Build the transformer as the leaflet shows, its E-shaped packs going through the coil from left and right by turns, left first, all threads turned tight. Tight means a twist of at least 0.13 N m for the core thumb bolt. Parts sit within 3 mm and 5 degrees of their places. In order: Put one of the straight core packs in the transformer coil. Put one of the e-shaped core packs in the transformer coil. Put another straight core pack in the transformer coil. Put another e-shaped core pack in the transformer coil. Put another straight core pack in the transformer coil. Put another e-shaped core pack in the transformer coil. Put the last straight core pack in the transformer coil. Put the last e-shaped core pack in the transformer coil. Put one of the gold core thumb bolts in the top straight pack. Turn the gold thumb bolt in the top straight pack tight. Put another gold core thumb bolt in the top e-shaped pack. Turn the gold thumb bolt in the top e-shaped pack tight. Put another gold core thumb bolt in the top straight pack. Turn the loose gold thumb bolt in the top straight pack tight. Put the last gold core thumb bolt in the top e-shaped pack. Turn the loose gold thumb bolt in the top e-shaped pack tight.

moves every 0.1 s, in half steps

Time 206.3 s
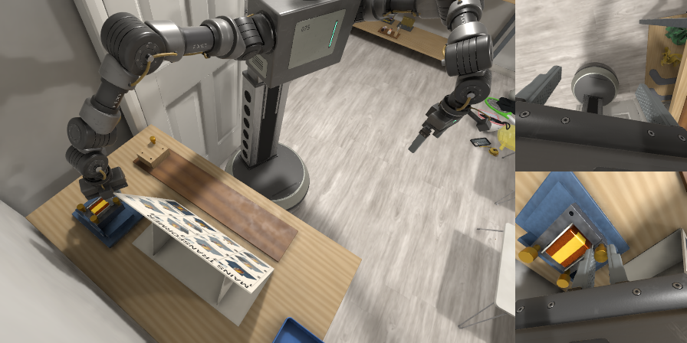C555 R403706356500600500593500538018e440592392 L641660391500600500416500445110e644584454

R504500502500608500500
R504500502500570498500
hold
hold
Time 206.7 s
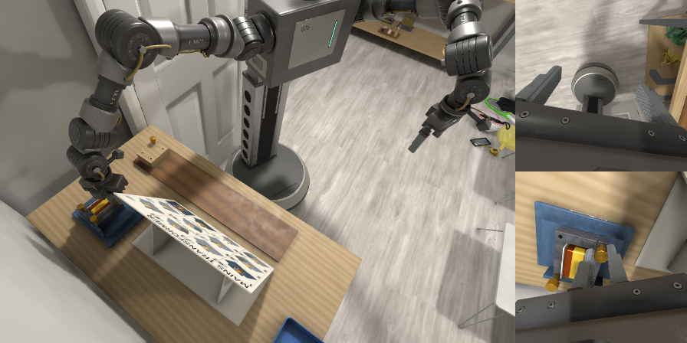C555 R403706356500600500599500487018e436592395 L640660391500600500416500445110e644584454

hold
R502500500500500500512
hold
hold
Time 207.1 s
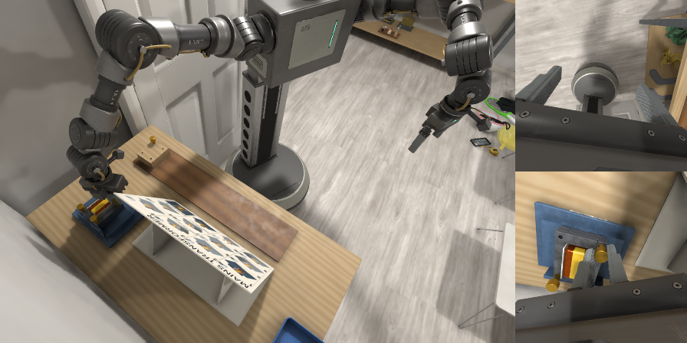C555 R403706356500600500599500487018e436592395 L641660391500600500416500445110e644584454

hold
R500490500
R500474502
R503468516500482500500
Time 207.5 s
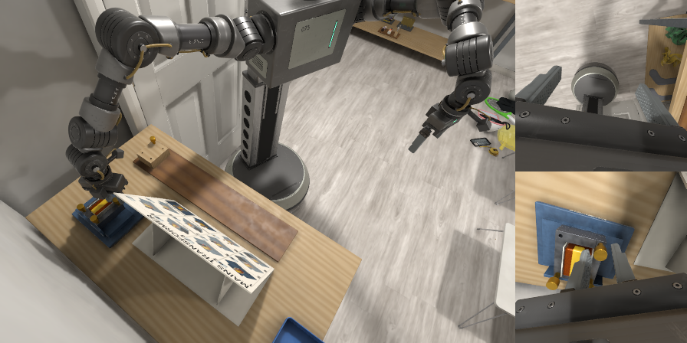C555 R403705356500600500599500487030e437590395 L641660391500600500416500445110e644584454

R509478542500452500500e528464495
R514494571500426500500e541468483
R515500585500408500500
R517502591500400500500
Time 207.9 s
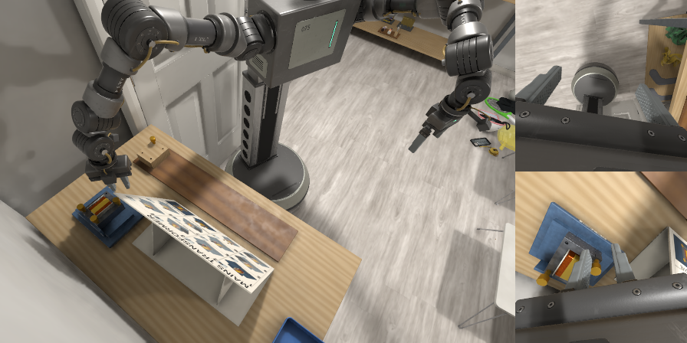C555 R406701368500600500594500533030e443583393 L641660391500600500416500445110e644584454

R515502593500398500500
R515504593502398500500
R517504593502398500500
R517504591502398500500e506502494
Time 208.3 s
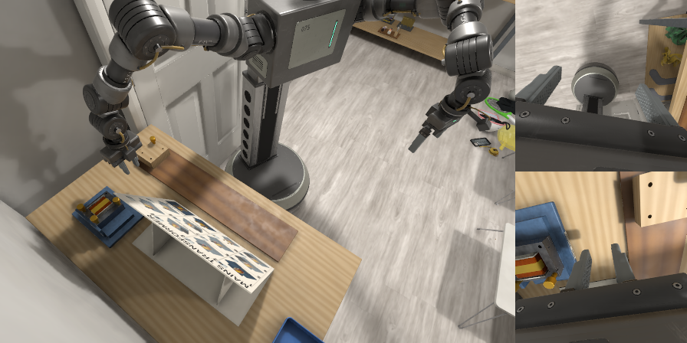C555 R409702387499600500548500588030e448582390 L641660391500600500416500445110e644584454

R517502591500398498500
R517504593500398498500
R515504593500398500500
R515504593502396500500
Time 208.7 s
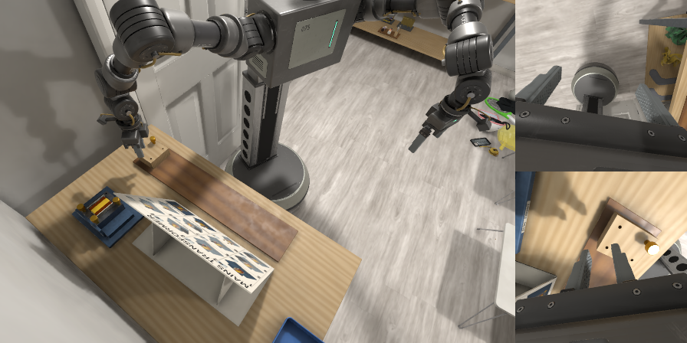C555 R412703404500600500487500599030e447584390 L641660391500600500416500445110e644584454

R517504593502396500500e476518507
R515504583500408500500
R512502564500428500500
R507500542500452500500
